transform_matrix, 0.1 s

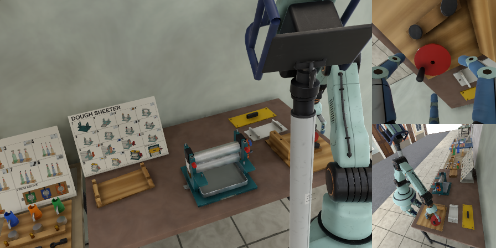R 463 -249 104, 10 -7 -99, 88 47 6, 121, tips 0 -71 146, 53 31 146, -62 37 147. Base. Camera -491 597 978, 80 -21 -57, -31 -95 -10
matrix: -0.458 0.883 0.103 0.463 0.882 0.466 -0.071 -0.249 -0.111 0.059 -0.992 0.104; gripper: 0.121; thumb: 0.000 -0.071 0.146; index: 0.053 0.031 0.146; middle: -0.062 0.037 0.147
base: 0.000 0.000 0.000

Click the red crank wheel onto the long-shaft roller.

matrix: -0.459 0.883 0.101 0.463 0.882 0.466 -0.070 -0.248 -0.109 0.057 -0.992 0.106; gripper: 0.122; thumb: 0.000 -0.072 0.146; index: 0.054 0.032 0.146; middle: -0.063 0.037 0.147
